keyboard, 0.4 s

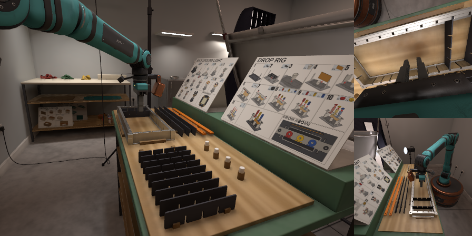R -165 207 868, 0 100 0, -37 0 93, 20. Camera 299, 1 27 96, 100 -5 0

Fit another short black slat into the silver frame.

> d35 s89
